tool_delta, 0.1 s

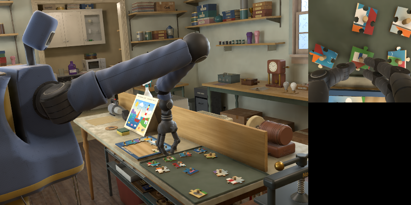R 34 604 1637, -1 100 -1, -88 -1 -47, 17, tips 0 -21 176, 15 19 178, -15 18 178. Base. Camera 656, -2 20 98, 100 8 0

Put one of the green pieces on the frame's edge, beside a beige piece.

R501500508500500500501t500499500i500500500m500500499 B500500500
